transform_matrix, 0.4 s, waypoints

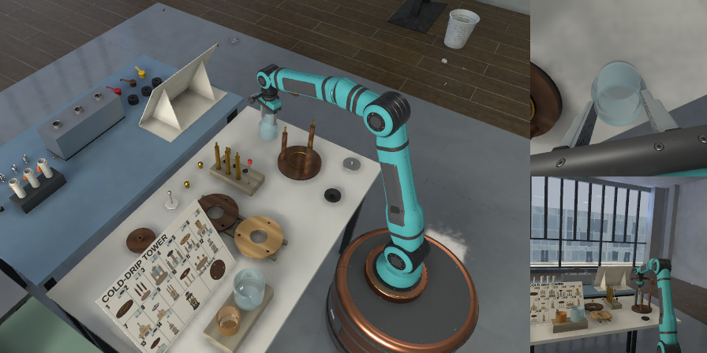R 830 -146 100, 0 0 -100, 97 -26 0, 61. Base. Camera 39 1044 1340, 37 -55 -75, -82 -58 2
matrix: 0.261 0.965 -0.002 0.830 0.965 -0.261 0.003 -0.146 0.002 -0.003 -1.000 0.100; gripper: 0.061
base: 0.000 0.000 0.000

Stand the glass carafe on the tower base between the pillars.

matrix: 0.258 0.966 -0.002 0.830 0.966 -0.258 0.002 -0.146 0.002 -0.002 -1.000 0.158; gripper: 0.049
